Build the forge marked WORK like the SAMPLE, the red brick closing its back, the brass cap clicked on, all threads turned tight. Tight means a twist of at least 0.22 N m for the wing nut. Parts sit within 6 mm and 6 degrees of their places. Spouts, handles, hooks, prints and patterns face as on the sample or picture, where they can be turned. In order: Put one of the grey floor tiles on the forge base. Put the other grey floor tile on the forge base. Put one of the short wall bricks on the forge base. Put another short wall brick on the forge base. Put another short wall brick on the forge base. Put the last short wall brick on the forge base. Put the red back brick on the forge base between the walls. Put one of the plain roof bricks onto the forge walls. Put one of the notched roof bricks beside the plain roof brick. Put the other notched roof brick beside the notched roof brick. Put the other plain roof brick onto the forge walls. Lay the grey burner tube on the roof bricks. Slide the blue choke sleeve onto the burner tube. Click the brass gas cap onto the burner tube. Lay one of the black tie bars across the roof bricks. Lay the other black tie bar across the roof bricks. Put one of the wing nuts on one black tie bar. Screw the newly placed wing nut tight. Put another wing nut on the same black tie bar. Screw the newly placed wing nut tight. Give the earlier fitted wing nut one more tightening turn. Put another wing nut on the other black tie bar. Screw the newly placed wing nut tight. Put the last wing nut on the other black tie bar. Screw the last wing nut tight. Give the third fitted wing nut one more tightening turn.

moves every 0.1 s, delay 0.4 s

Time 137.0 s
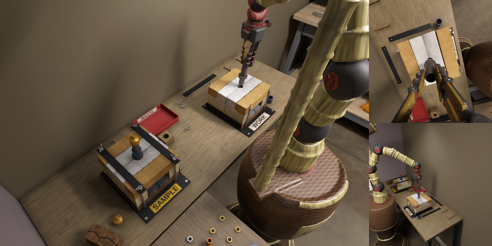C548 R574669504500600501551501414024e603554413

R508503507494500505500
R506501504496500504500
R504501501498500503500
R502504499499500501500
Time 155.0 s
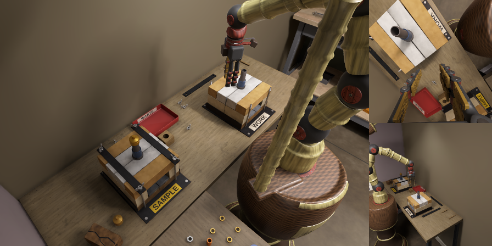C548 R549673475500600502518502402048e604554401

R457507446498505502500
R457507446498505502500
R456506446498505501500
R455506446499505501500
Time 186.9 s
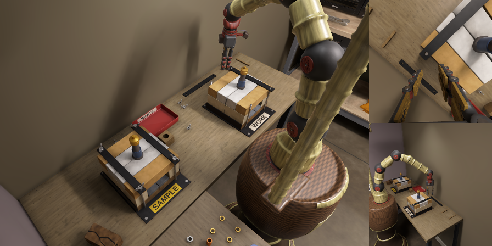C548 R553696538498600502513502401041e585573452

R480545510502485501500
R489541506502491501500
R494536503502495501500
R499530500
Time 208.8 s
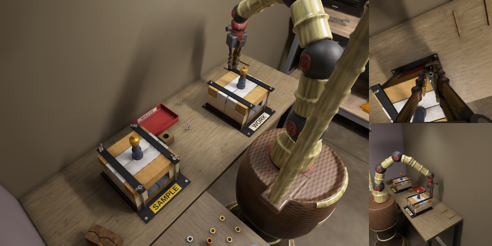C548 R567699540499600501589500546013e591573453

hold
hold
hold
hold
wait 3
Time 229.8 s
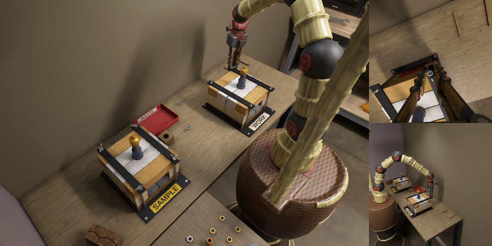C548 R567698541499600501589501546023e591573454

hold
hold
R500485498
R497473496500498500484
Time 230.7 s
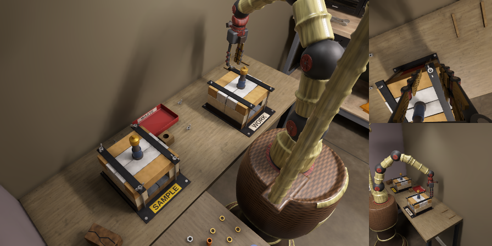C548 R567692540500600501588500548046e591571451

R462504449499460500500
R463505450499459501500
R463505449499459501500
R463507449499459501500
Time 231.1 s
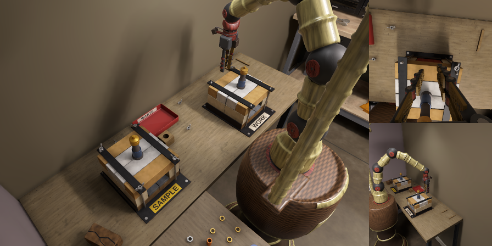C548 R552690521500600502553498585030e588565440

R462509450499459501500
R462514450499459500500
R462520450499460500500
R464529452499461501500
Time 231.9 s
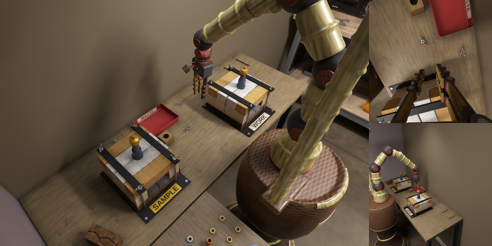C548 R520700480500600501443499582030e578563423

R494539491499492501500
R499532496
R500525499
R501514499
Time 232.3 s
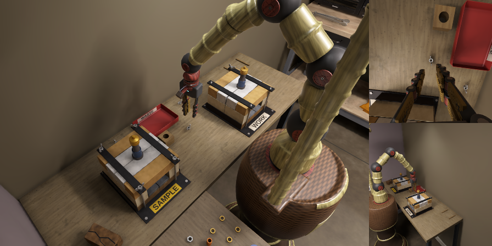C548 R509718467500600501416500554030e566569424

R501504500501500501500
R501498500
R502498500500500501500
hold
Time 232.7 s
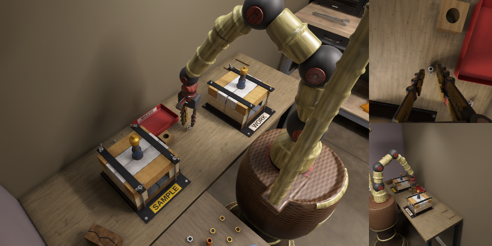C548 R508731465500600500414500550030e558576428

hold
hold
hold
R502498500
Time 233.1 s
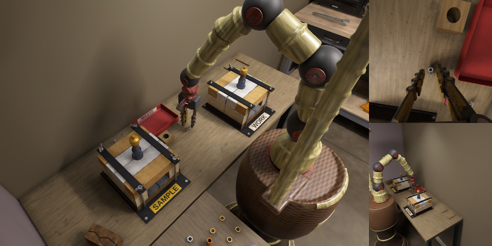C548 R508731465499600501414499550030e558577428

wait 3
R502508500
R502516500
R502518500
R500512501
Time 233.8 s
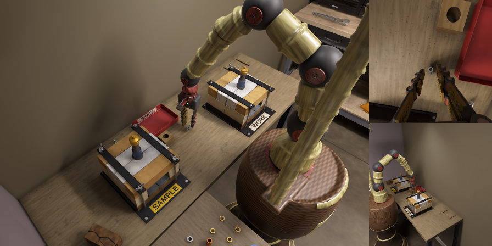C548 R508731465499600500414499550030e558577429

R501506500
hold
hold
R502498500500501500476
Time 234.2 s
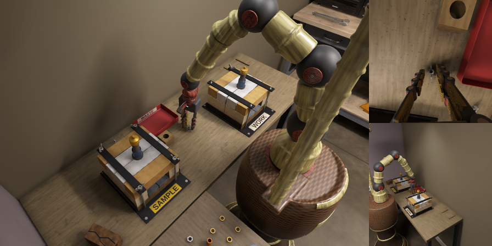C548 R508737465499600500414499550030e555580431

hold
hold
hold
hold
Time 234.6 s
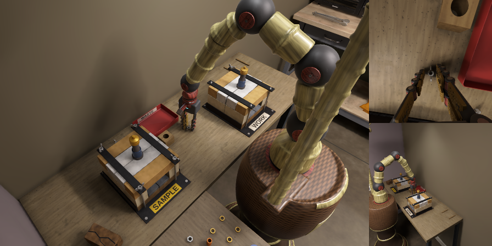C548 R508739465499600500414499550030e554581431

hold
hold
hold
hold
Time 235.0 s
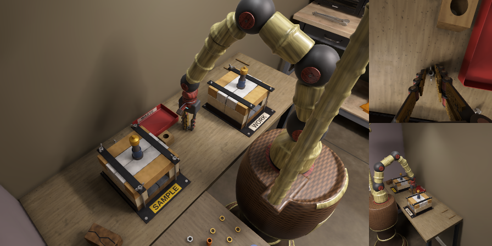C548 R508739465499600500414499551019e554581431

hold
hold
hold
R501485500
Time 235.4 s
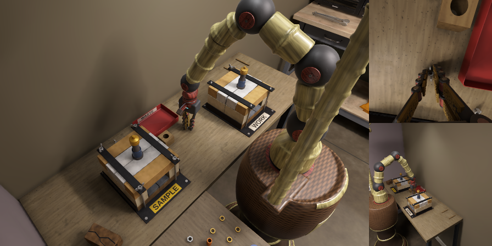C548 R508739465499600500414499551013e554581431

R501470500500499500500
R504454501500497500500
R511448502500493500500
R526448508500481500500
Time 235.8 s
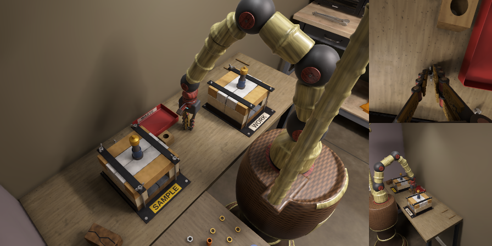C548 R508739465499600500414499551013e554581431

R541453513500469499500
R549462516500462499500
R551468516500460499500
R552474515500459499500
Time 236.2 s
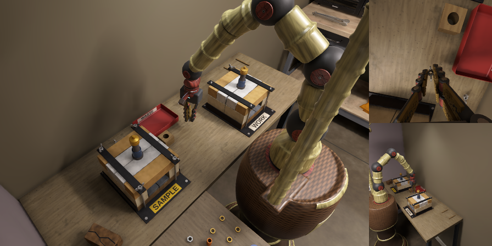C548 R510720466498600501410498544013e563572425

R551475516500459499500
R552477516500460498500
R552479516501460498500
R552480516501459499500
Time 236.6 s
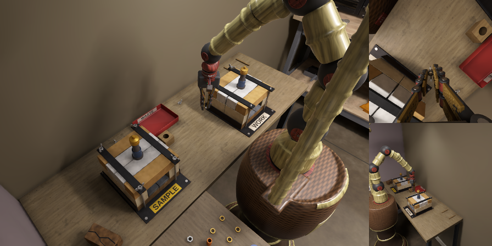C548 R530705472498600501400498493013e580562419

R552480516501459499500
R552481516500459499500
R552483515501460498500
R551484516501460499500
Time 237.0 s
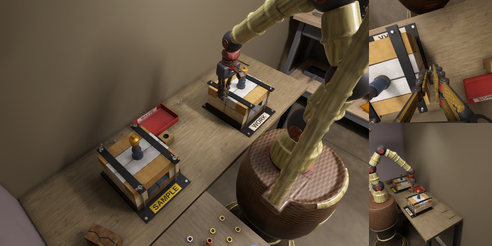C548 R551696478498600501420499440013e593557413

R551485516501459499500
R551488515500460499500
R550491515501461498500
R546495514501464498500
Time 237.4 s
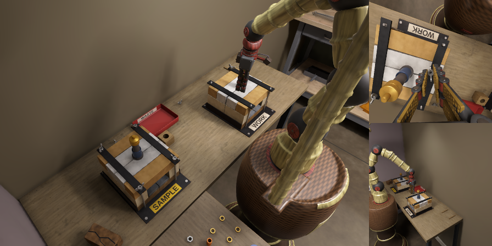C548 R572689485498600501466500406013e601555408

R541499513501467499500
R536507510501472499500
R530514508501477499500
R519518505501485499500
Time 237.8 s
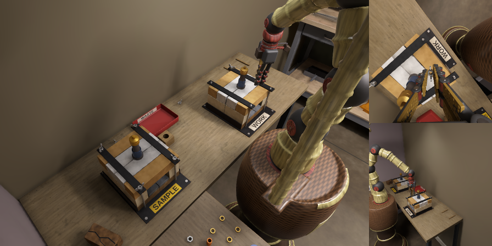C548 R592685491498600501521501402013e604554407

R510519502500492499500
R504513500
R501504499
R500499498
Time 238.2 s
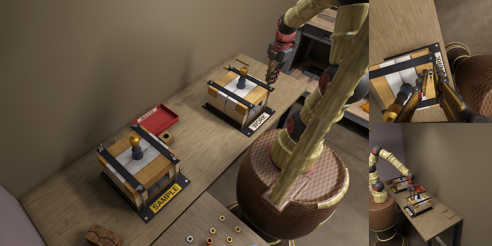C548 R606689495498600501555502417013e606555411

hold
hold
hold
R500499499
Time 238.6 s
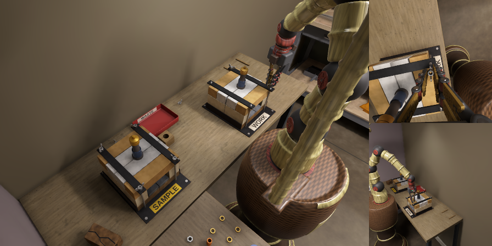C548 R607693496499600501558501419013e607556416

R499499498
hold
hold
hold
R504501503
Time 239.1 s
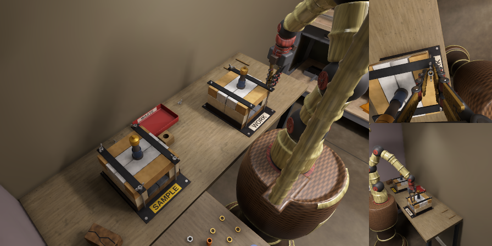C548 R607694496499600501558501419013e607556416

R508503506
R510503506
R508502505
R504503502501500500500
R501504500
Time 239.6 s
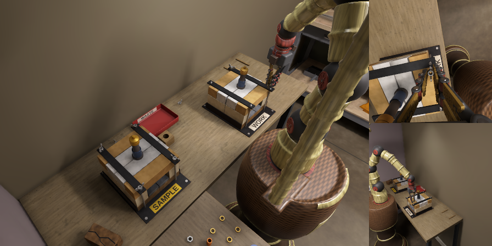C548 R607694496499600501558501419013e607557416

R500504498
R500504499
R500504499
R500504499
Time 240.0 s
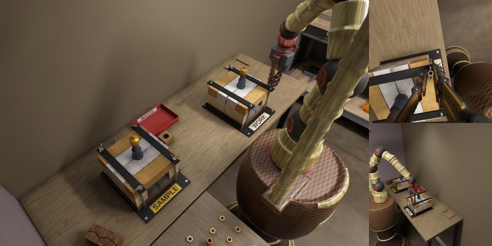C548 R611696499499600501558501419013e608558420

hold
hold
R500503499500524500500
R500503499500548500500
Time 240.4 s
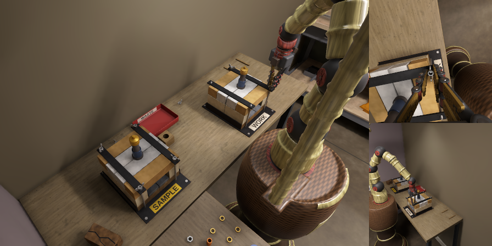C548 R610698498499600501558501419013e608558421

R500502499500559501500
R500502499499560501500
R500502499499561501500
R500502499499561500500
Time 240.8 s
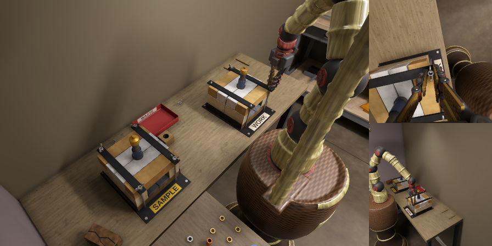C548 R610698498499600501549501413013e608558421

R500502499500561500500
R500502500500561501500
R500502500500562501500
R500502500499562501500
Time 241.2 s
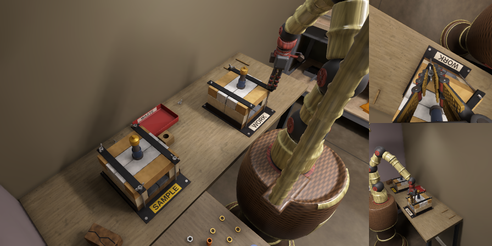C548 R611698498499600501467501406013e608558421

R500502500499561501500
R500502500500561501500
R500502500500561500500
R500502500500561501500
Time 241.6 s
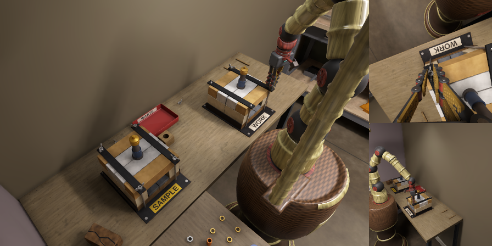C548 R611698498500600501407500464013e608558421

R500502500500561501500
R500502501500561500500
R500501501500561500500
R500500501500562501500
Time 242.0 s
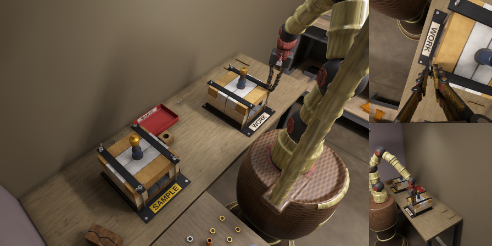C548 R611698498500600501412499547013e608558422

R500499501500562501500
R500499501500561500500
R500498501500561500500
R501497501500561500500
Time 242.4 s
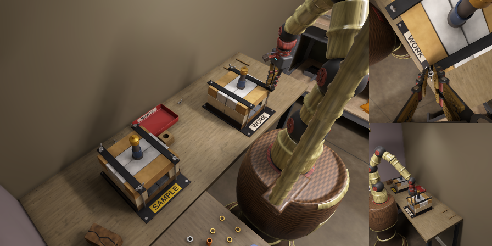C548 R611698498500600501478499598013e608558422

R501496500500561501500
R501496500500557501500
R501495500500537500500
R501495500500515500500
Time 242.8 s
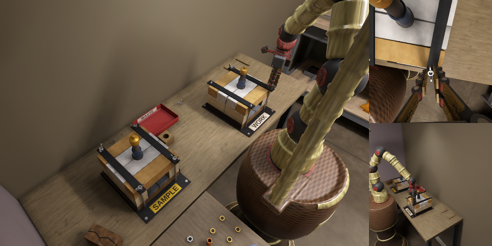C548 R610698498500600501560500580013e608558421

hold
hold
R500498498
hold
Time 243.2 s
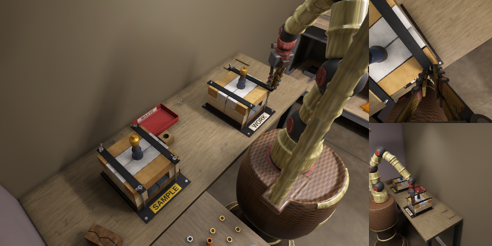C548 R610698498499600501598501519013e608558421

hold
hold
R501498498500500500532
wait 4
R500499498
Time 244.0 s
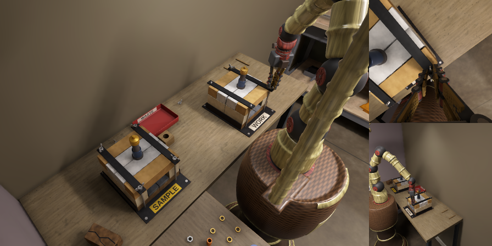C548 R610698498499600501599501516013e608558421

hold
hold
hold
R500498499
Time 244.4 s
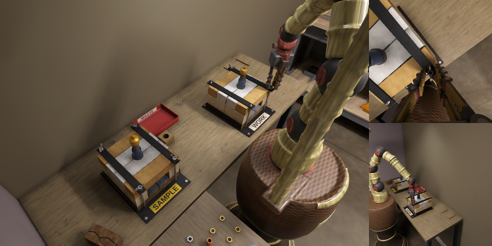C548 R611698498499600501599501516027e608558421

R500498499500491500500
R501497500501468500500
R501496500501448500500
R500497499501439500500
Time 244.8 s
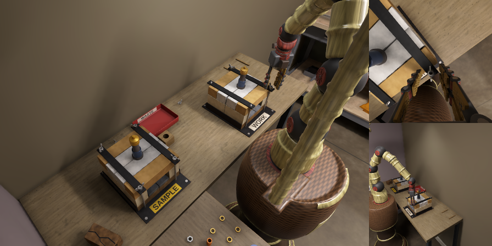C548 R610698498499600501599501516045e608558421

R500498499501437500500
R500499498501437500500
R500499499501437500500
R500499498501437500500
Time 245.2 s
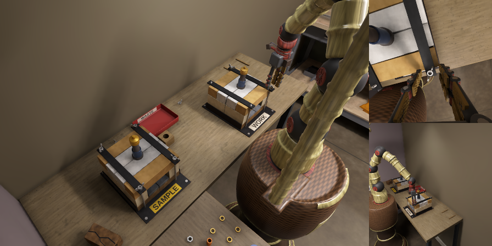C548 R611698499499600501578500562045e608558421

R500499499501437500500
R500499498501438500500
R500499499500438499500
R500499499501437499500
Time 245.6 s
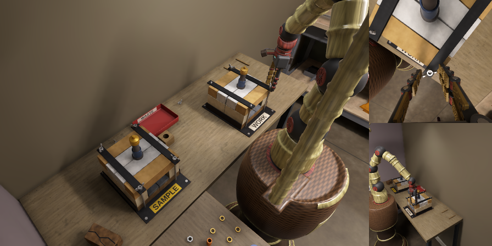C548 R611698499499600501499499600045e608558421

R500499499501437500500
R501499498501437500500
R501499498501437500500
R500499498501437500500
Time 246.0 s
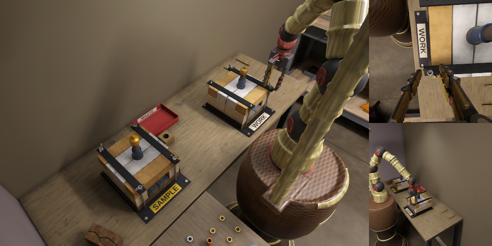C548 R611698499499600501421499562045e608558421

R500499499501437499500
R500499499501438499500
R500499499500438500500
R500499499500437500500
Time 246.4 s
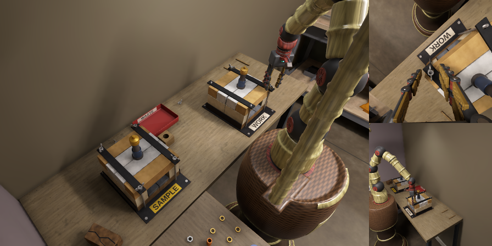C548 R611698498499600501403499477045e608558421

R500498499501437500500
R500499498501437500500
R500499498501437500500
R500499498501437500500
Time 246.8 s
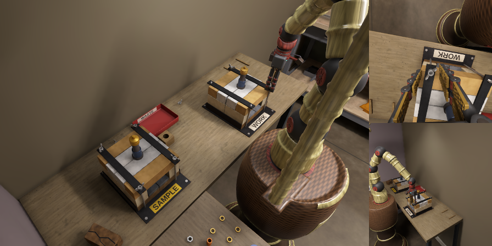C548 R611699498499600501457500409045e608558421

R500498499501437500477
R500499499501438500500
R500499499501447500472
R500499498501470500500
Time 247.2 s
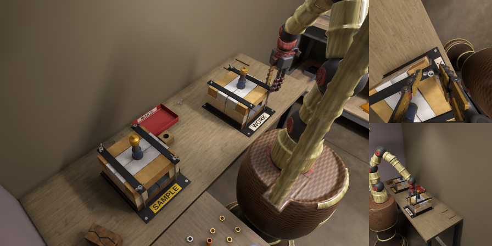C548 R611699498499600501545501411045e608558422

R500498498501490500500
hold
R500498499500500500500
hold
